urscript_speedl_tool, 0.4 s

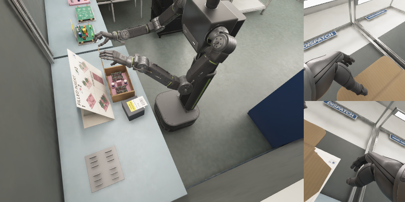R -319 769 893, -71 42 -56, -47 -88 -5, 27, tips 13 19 105, 20 59 106, 5 59 105, -8 34 55, -18 33 50. L -204 670 654, -87 48 8, 48 88 -2, 78, tips 13 6 104, 18 -85 106, 3 -85 105, -11 -85 102, -24 -84 88. Base. Camera 1839, 6 86 51, 100 -7 0

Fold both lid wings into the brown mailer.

speedl(in_tool([-0.001, -0.001, -0.001, 0.00, 0.00, 0.00]), a=5) # right
rq_move(170) # right
set_thumb([0.000, 0.000, 0.000]) # right
set_index([0.000, 0.000, 0.000]) # right
set_middle([0.000, 0.000, 0.000]) # right
set_ring([0.000, 0.000, 0.000]) # right
set_little([0.000, 0.000, 0.000]) # right
speedl(in_tool([-0.008, 0.025, 0.049, 0.05, -0.07, -0.01]), a=5) # left
rq_move(6) # left
set_thumb([0.000, 0.000, 0.000]) # left
set_index([0.000, 0.000, 0.000]) # left
set_middle([0.000, 0.000, 0.000]) # left
set_ring([0.000, 0.000, 0.000]) # left
set_little([0.000, 0.000, 0.000]) # left
set_base([0.000, 0.000, 0.000])
